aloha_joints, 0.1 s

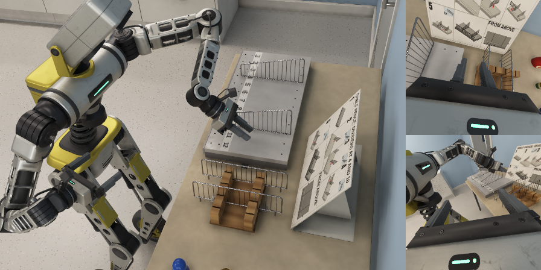R joints -15 33 42 134 -49 91 -42, 248 -213 323, 13 98 -14, 99 -14 -8, 110. L joints 97 44 -113 120 -147 76 103, 518 181 199, 75 14 -64, 19 -98 2, 30. Torso joints 430. Base. Camera 982 -815 1296, -38 60 -70, 88 46 -8
[1.692, 0.763, -1.967, 2.100, -2.563, 1.327, 1.801, 0.28, -0.259, 0.580, 0.730, 2.342, -0.862, 1.589, -0.733, 1.00, 0.430, 0.000, 0.000, 0.000]

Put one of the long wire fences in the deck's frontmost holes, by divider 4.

[1.604, 0.600, -1.949, 1.999, -2.597, 1.363, 1.881, 0.28, -0.263, 0.575, 0.728, 2.341, -0.866, 1.593, -0.740, 1.00, 0.432, 0.000, 0.000, 0.000]
